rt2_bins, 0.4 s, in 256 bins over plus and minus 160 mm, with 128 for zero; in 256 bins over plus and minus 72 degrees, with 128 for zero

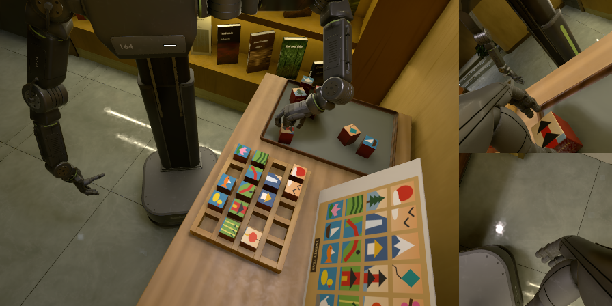R 179 -331 549, -40 68 -61, 43 -45 -78, 81, tips 13 -10 103, 18 89 104, 3 90 105, -11 90 102, -24 88 86. L 241 421 935, 0 0 -100, 30 96 0, 51, tips 13 -7 105, 20 -71 105, 5 -71 105, -8 -34 56, -18 -33 50. Base. Camera 819 113 1608, -58 11 -81, 13 99 4

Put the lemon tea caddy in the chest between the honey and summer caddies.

0 128 128 128 128 128 128 0 128 128 128 128 128 128 128 128 128 128 128 128 128 128 128 128 128 117 128 128 128 91 128 128 128 128 128 128 128 128 128 128 128 128 128 128 128 128 128 128
